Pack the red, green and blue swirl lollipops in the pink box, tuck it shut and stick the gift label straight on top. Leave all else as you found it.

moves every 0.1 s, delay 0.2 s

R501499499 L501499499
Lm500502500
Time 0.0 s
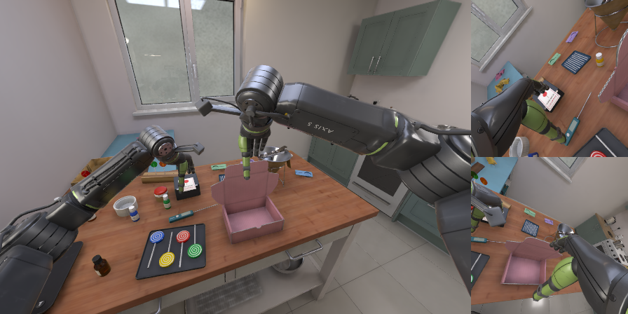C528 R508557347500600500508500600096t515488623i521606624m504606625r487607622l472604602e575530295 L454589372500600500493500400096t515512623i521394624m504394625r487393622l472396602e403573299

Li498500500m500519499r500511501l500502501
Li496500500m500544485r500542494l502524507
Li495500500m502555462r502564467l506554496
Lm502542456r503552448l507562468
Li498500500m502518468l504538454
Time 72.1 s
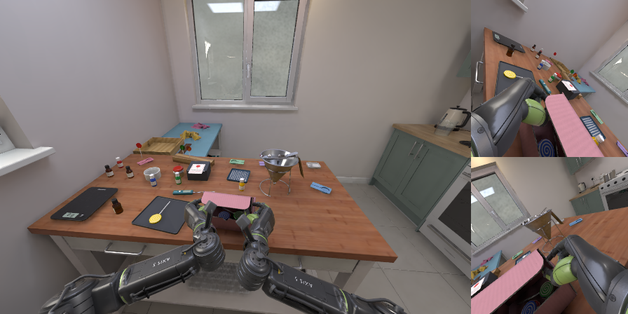C528 R513607354463533587588484544010t515531624i515567625m507544565r490542558l478541552e576615276 L472607363527529592596504471000t515458622i516445625m507455563r490457556l478458551e415610286

R508491479496497499500t500499500i500496500m499500504r500499505l500500503e514497498
R518487483494494497500r500500502l501499502
R527483490490491495500r500500502l500500502 Lt504489496
R525478497488489495500
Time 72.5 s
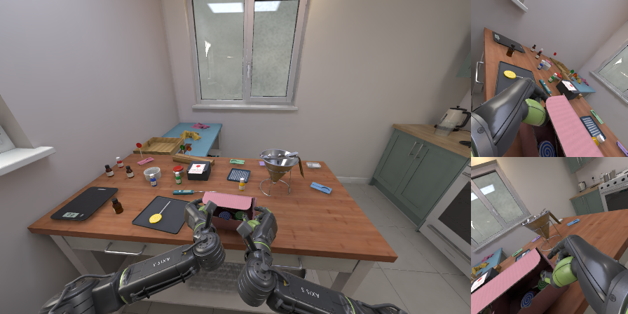C528 R514604346461536585587485546015t515527624i515570625m506543573r490540564l478539557e579615275 L472606363527529592595504471000t515458622i516445625m507455563r490457556l478458551e415610286

R513471503487488495500l500500501e521472513
R500468508487488494500e507469523
R488469511488489494500m500500501e493470528
R477476513488489494500
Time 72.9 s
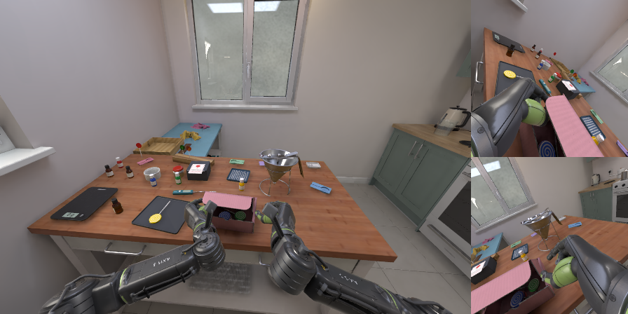C528 R522596344452552571578488562014t515526624i515568625m506543573r490540566l478539559e591606276 L472606363527529592595504470000t515458622i516445625m507455563r490457556l478458551e415610286

R470485514487488494500
R469496512488489495500
R475507509491492496500 Lt505489496i502513495
R484511506495495498500
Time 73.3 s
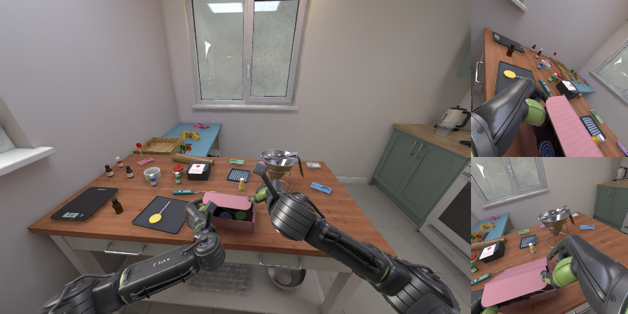C528 R513586349447568550565495576014t515526624i515568625m506543574r490540566l478539559e585595288 L472607363527529592595504470000t515458622i516445625m507455563r490457556l478458551e415610286

R493506502
R499502499
hold
hold
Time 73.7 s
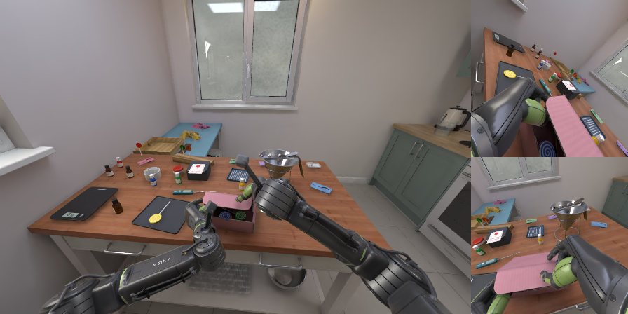C528 R506590352446574539558500581014t515526624i515568625m506543574r490540566l478539559e579594292 L472607363527529592595504470000t515458622i516445625m507455563r490457556l478458551e415610286

L500501500499504500500t503494498i501507498
L499501499499508500500t500499500i500501500e488502491
L498501498500509500500t500502500i500498500
L498501497500509500500t500504500i500496500e486501489
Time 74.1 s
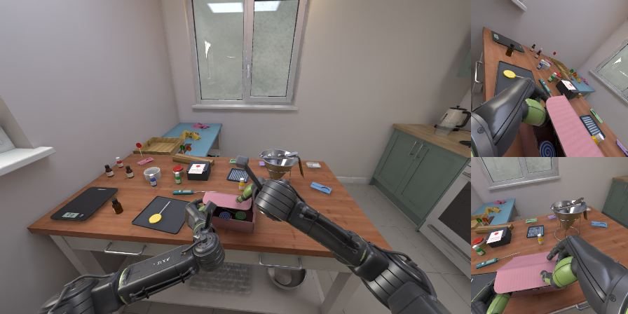C528 R506590351446574539558500581014t515526624i515568625m506543574r490540566l478539559e579594291 L472607363529529591595504468000t515458622i516445625m507455563r490457556l478458551e414610286

L498499494t500510500i499490499m500500502r500501502l500501501
L498497488500502501500t500512501i499489500m500501505r500502503l501501504
L498495483i499492500m500503506r500503505l501502506
L496494479500501501500t500506501m499500505r500502506l500500504
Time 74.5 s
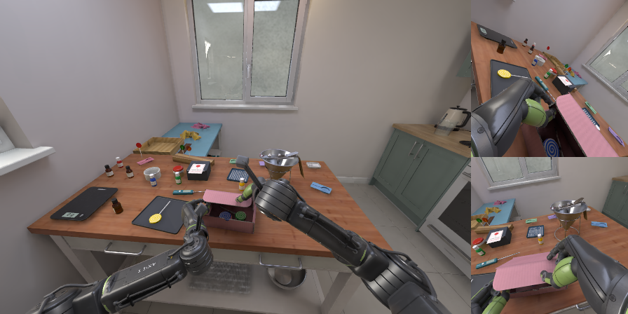C528 R506590351446574539558500581014t515526624i515568625m506543574r490540566l478539559e579594291 L472607361539529587591503458000t515463623i516440625m507455563r490457557l478458551e408611281

Ri500499500 L490492482501503504500m499499504l500500502
L483491488503505508500m499499504r500500504l500500502
L478491496504508512500m500500502
Ri500498500 L476491501505510514500m500500502r500500502e462471487
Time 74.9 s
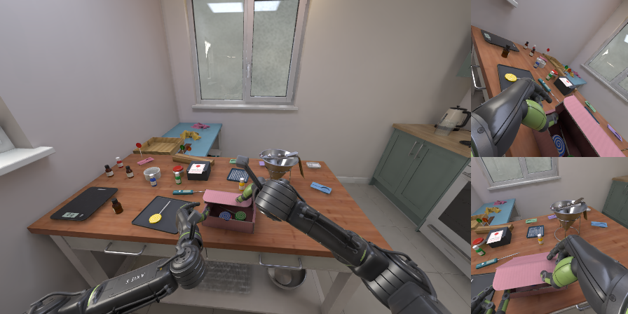C528 R506590351446574539558500581014t515526624i515568625m506543574r490540566l478539559e579594291 L469604354540530586589507456014t515473624i515432625m506456569r490460563l478460556e403610278

L478489504505510515500m500500502l500500501
L482487504505510515500
Ri499498500 L490484502505510515500m500500502l501501502
L497481500505510515500
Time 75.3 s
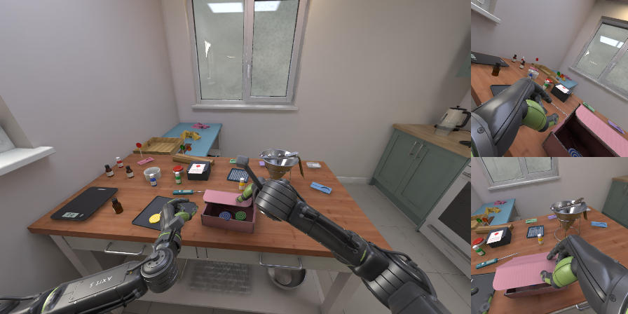C528 R506590352446574539558500581014t515526624i515568626m506543574r490540566l478539559e579594291 L459601354545533583579527446014t515474624i515432625m506456572r490460566l478460558e389599272

R501499499 L504477499505510515500
L509475498505511515500
Ri500498499 L513476498505511515500
L514479498505510515500
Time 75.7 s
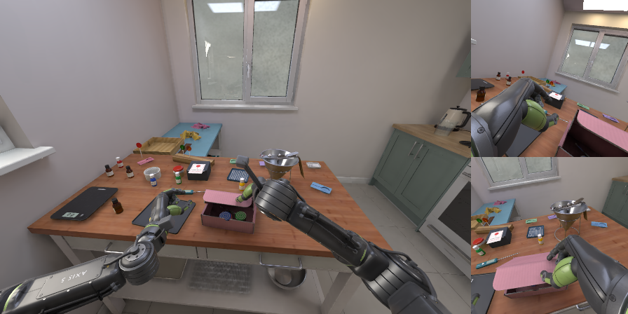C528 R506590352446574539558500581014t515526624i515568626m506543574r490540566l478539559e580594291 L457593354549538578562548437014t515474624i515432625m506456574r490460566l479461560e381590269

L517482499505510515500e498486507
L519485499505510515500
L522489499505510515500
L524492499505510515500
